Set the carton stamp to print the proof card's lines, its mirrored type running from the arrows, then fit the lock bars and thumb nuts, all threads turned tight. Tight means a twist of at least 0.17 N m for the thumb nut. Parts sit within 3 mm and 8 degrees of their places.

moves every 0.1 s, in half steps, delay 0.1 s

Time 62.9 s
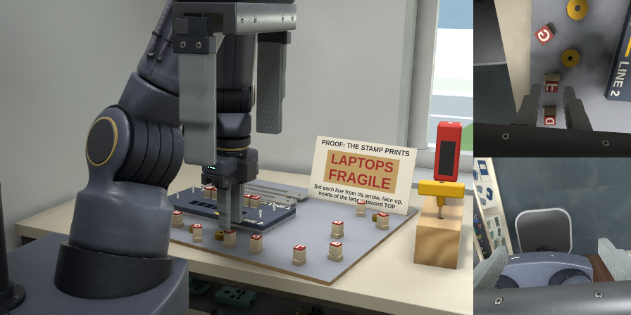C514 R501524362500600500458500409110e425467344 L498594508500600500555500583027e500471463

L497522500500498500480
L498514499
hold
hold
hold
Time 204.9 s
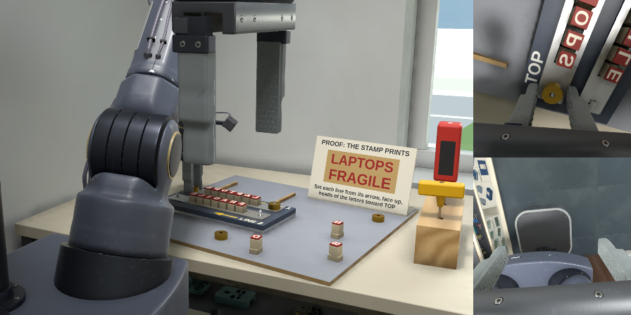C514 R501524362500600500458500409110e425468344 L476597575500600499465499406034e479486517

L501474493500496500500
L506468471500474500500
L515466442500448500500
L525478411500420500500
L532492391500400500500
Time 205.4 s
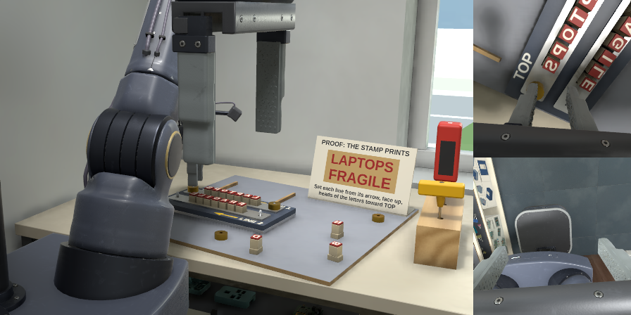C514 R501524362500600500458500409110e425468344 L478591567500600500490500401034e480481511

L532500384500392500500
L532500384500390500500
L529500391500398500500
L528500395500402500500
L528502398498406499500
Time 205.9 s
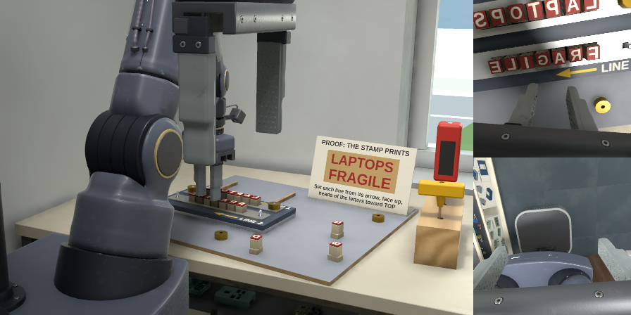C514 R501524362500600500458500409110e425468344 L487591538500600501574500433034e478471493

L527500408498412499500
L521500421497424500500
L515500445498446499500
L507500470500470500500
L503500487500488500500
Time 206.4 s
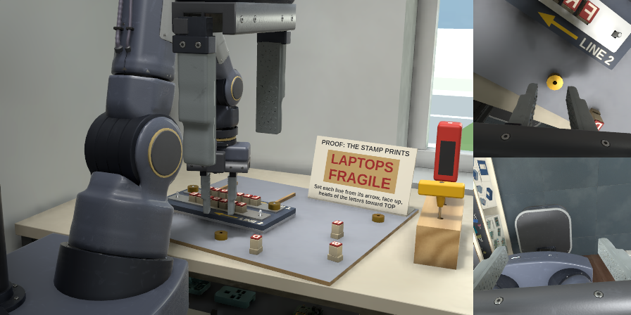C514 R501524362500600500458500409110e425468344 L492591518500600500600500490034e472466482

hold
hold
hold
hold
L500510500
L500522500500498500500
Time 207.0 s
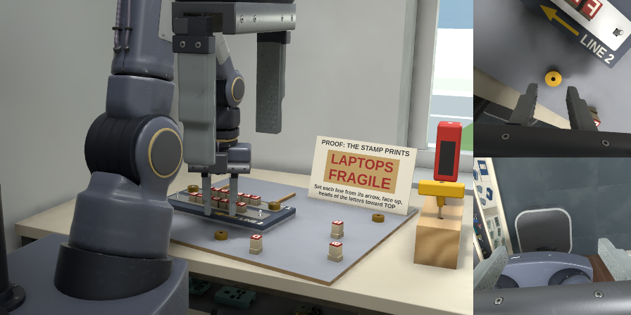C514 R501524362500600500458500409110e425468344 L493591517500600500600500493034e471466482

L500536503
L500544503
L499540502
L498530499500500500478
L498516499
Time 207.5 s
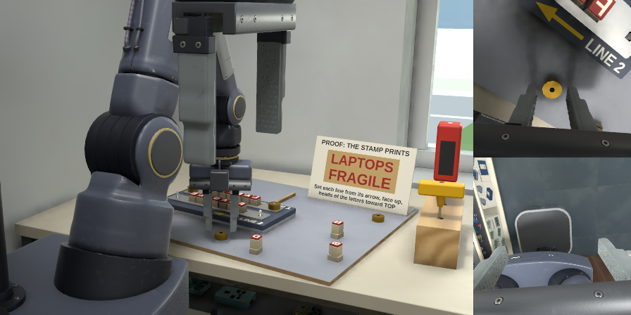C514 R501524362500600500458500409110e425468344 L493600518500600500600500494034e478470491

L500506500
hold
hold
hold
hold
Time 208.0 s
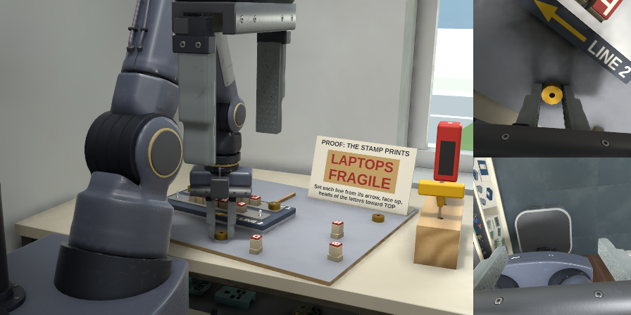C514 R501524362500600500458500409110e425468344 L493603518500600500600500494024e480471493

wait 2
L497488500
L497472500498498499500
L495444506498494499500
L489430517500484500500
L469446552500454500500
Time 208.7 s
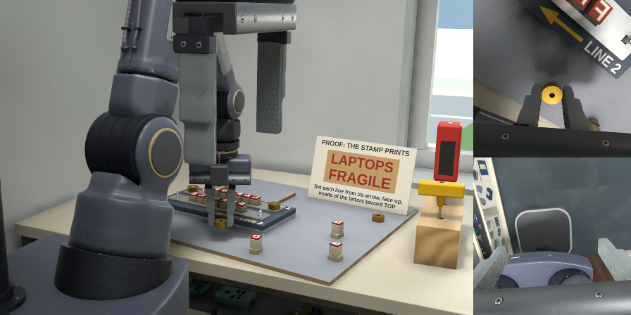C514 R501524362500600500458500409110e425468344 L493595519500600500600500497024e476468488

L450476588500422500500
L440496609499404502500
L438500615500400503500
L435500615502400501500
L436500611502404501500e519536571
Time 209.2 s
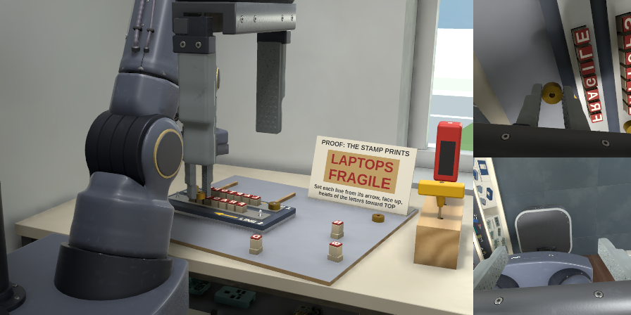C514 R501524362500600500458500409110e425468344 L480590543500600499576501565024e478470492

L443500599502412501500e510536566
L453504581503428500500
L470512551503454500500
L485518524500478500500
L495512506500492500500
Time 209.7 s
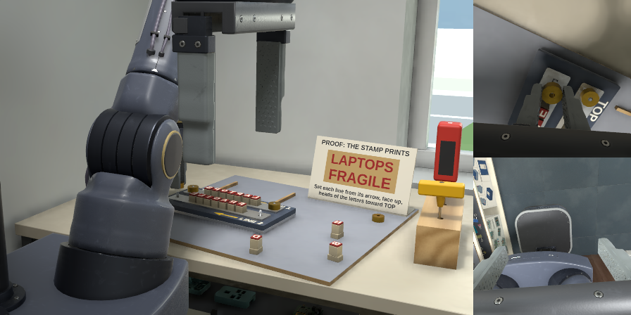C514 R501524362500600500458500409110e425468344 L469592563500600500524501597024e482479508

hold
hold
hold
L498500499
hold
L498500499500492500500
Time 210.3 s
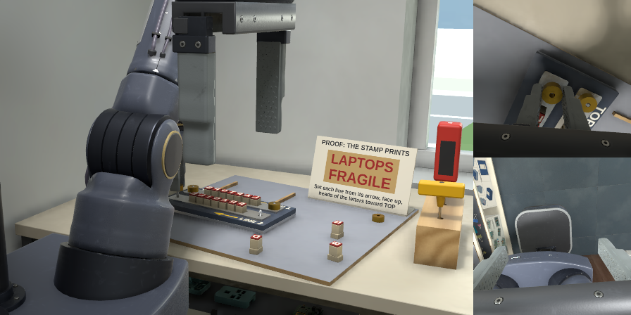C514 R501524362500600500458500409110e425468344 L468593564500600500522500598024e482480509

L498504499500476500500
L498506499500464500500
L498508499500460500500
L498506499500458500500
L498508499500460500500
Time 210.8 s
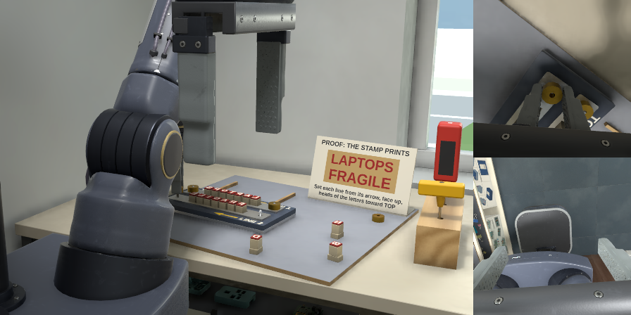C514 R501524362500600500458500409110e425468344 L468595564500600499500501600024e483481510

L498506499502460501500
L498504499502460501500
L498502499500460500500
L498504499500458500500
L498498499500514500500
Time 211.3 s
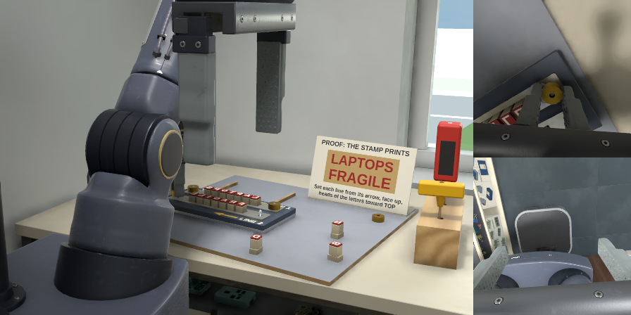C514 R501524362500600500458500409110e425468344 L468596564500600499465500594024e485483511

hold
hold
hold
hold
L498498499500546500500
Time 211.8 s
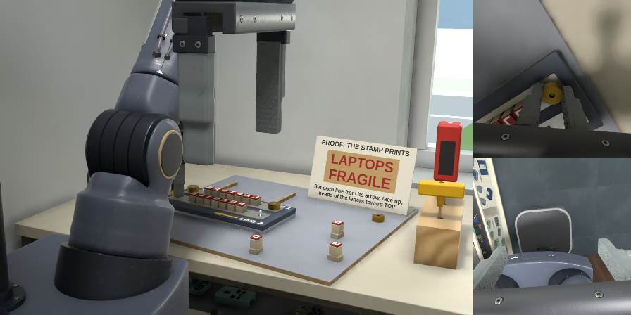C514 R501524362500600500458500409110e425468344 L468596564499600499470500595023e485483511

L498498499500592500500
L498498499500614500500
L498498499498616499500
L498498499498616499500
L498498499498618499500
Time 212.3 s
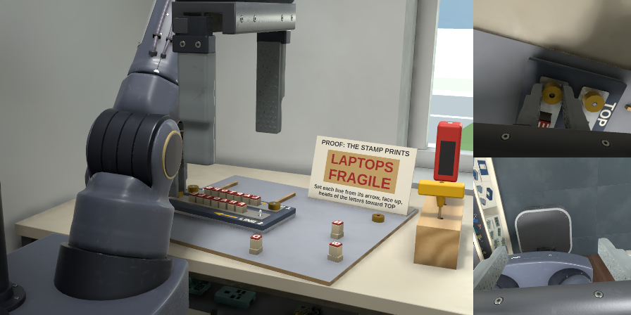C514 R501524362500600500458500409110e425468344 L468596564500600500550500587023e482482511

L498498499498618499500
L497498497498618499500e479494500
L497498497500618500500
L497498497500616500500
L497498497498616499500
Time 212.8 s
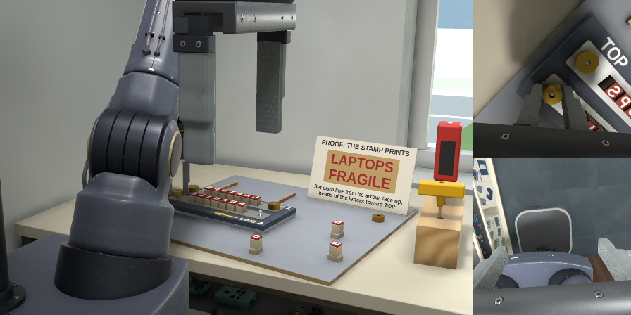C514 R501524362500600500458500409110e425468344 L468596564500600500600500499023e478481511

L497498497498614499500
L497498497500614500500e498500499
L497498497500614500500
L497498497498616499500e506502500
L497498497498614499500
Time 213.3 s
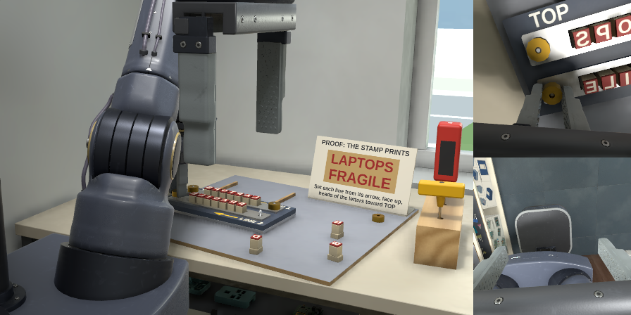C514 R501524362500600500458500409110e425468344 L468596564500600500550500413023e476480511

L496498499500614500500e502500501
L496498499500618500500
L496498499499616502500e503500500
L496498499500614500500
L496498499498618499500
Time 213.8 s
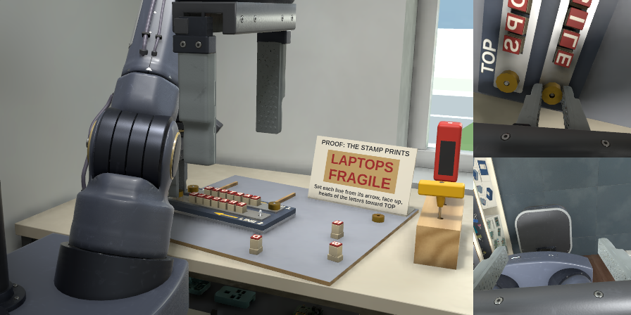C514 R501524362500600500458500409110e425468344 L468597564500600500451500413023e476480511

L497498500500612500512
L497498500500582500500
L497498500500546500500
L497498500500520500500
hold
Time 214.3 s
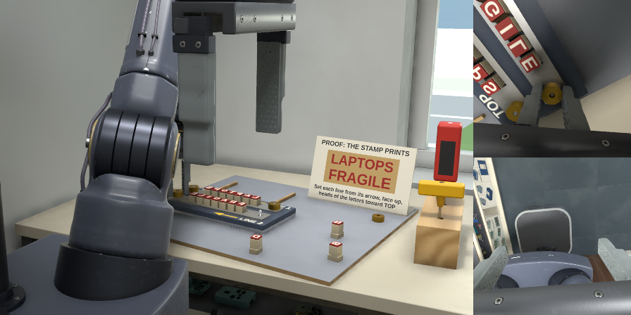C514 R501524362500600500458500409110e425468344 L468596564500600499406500467030e473480511

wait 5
L500498497
hold
hold
hold
L498500499502452501500
L498500499502402501500
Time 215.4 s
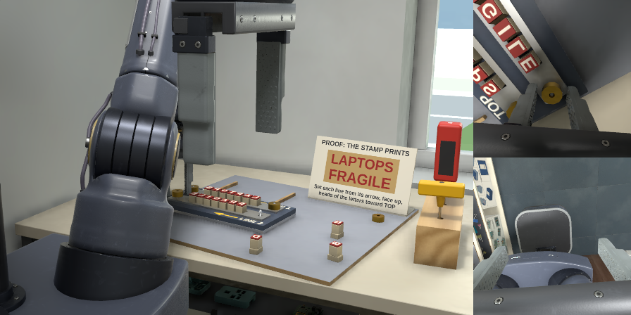C514 R501524362500600500458500409110e425468344 L468596564500600499405500468035e473480511

L500498497500380500500
L498498499500382500500
L500498500500380500500
L500500500502378501500
L498498499502376501500
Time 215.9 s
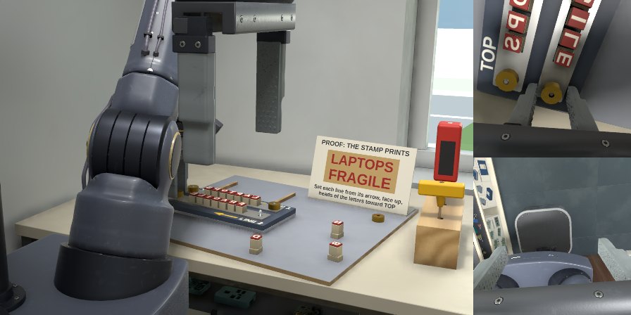C514 R501524362500600500458500409110e425468344 L468596564500600499473499404035e477481511

L498498499500380500500
L498498499500378500500
L498500499500378500500
L498498499502378501500
L500498497502378501500
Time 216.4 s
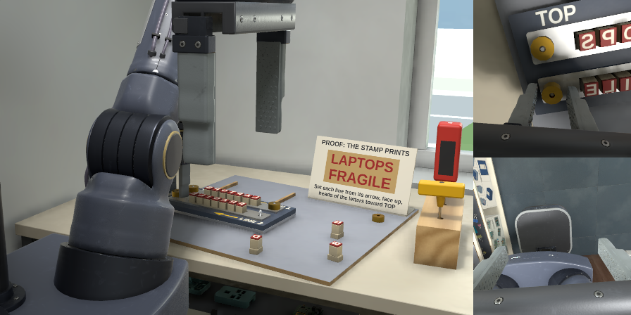C514 R501524362500600500458500409110e425468344 L468597564500600499573500432035e482482511

L500498497500378500500
L498500499500378500500
L497500500500378500500
L498498499503378500500
L498498499503380500500
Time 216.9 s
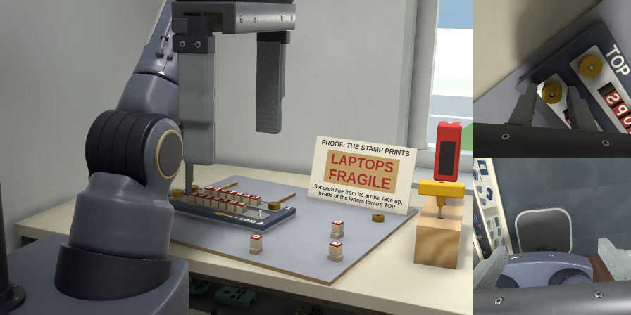C514 R501524362500600500458500409110e425468344 L468597564499600499594501534035e487484511

L498498499500380500500e516506500
L498500499500378500500
L498498499500378500500
L498498499500378500500
L498498499502378501500
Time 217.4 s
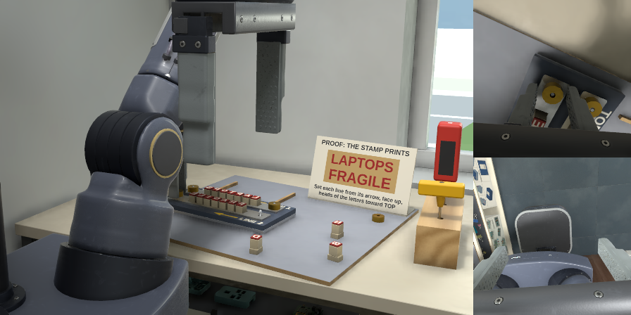C514 R501524362500600500458500409110e425468344 L468597564500600499514501599035e492485511

L498500499502380501500
L498500499500380500500
L498498499500380500500
L498498499502382501478
L498498499502418501500
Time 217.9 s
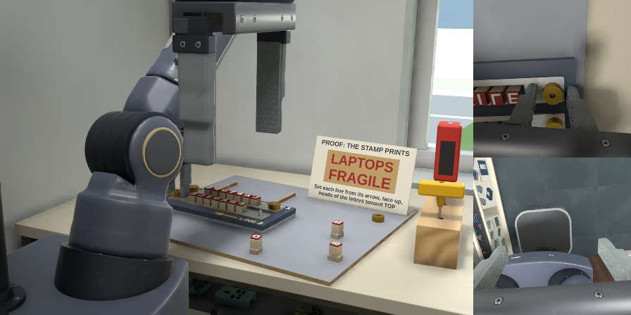C514 R501524362500600500458500409110e425468344 L468596564500600499418500558035e500490511

L498500499500452500500
L498498499500480500500
hold
hold
hold
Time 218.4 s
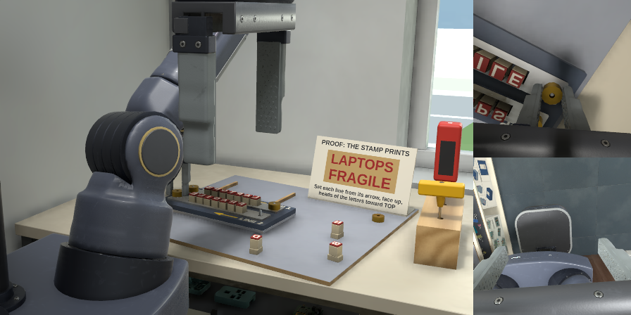C514 R501524362500600500458500409110e425468344 L468596564499600499402499519023e503492511

hold
L498498499501548498500
L498500499501596498500
L498500499498618499500
L498498499498620499500
L500498497498620499500
